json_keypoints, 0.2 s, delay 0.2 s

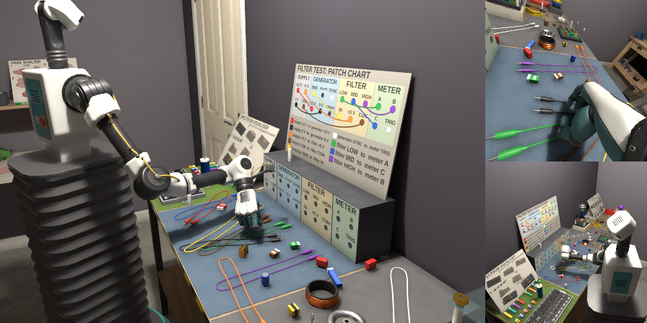R 319 -606 32, 18 -25 -95, -82 -58 0, 10, tips 17 29 106, 18 65 108, 7 43 74, -10 40 66, -21 39 60. Base. Camera -493 -1337 637, 68 67 -32, 69 -72 -3
{"arm": {"points": [297.1, -576.1, 145.7, 331.0, -597.2, 31.5, 306.3, -614.7, 31.5], "thumb": [17.2, 29.0, 106.0], "index": [17.7, 65.2, 107.8], "middle": [6.7, 43.4, 73.7], "ring": [-9.9, 40.2, 65.9], "little": [-21.4, 38.9, 60.1]}, "base": [0.0, 0.0, 0.000]}

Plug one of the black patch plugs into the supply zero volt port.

{"arm": {"points": [311.0, -596.6, 131.0, 346.4, -616.2, 17.0, 322.0, -635.4, 16.9], "thumb": [17.2, 28.8, 106.0], "index": [17.7, 65.4, 107.9], "middle": [6.6, 43.4, 73.8], "ring": [-9.9, 40.2, 65.6], "little": [-21.2, 39.1, 60.3]}, "base": [0.0, 0.2, 0.000]}
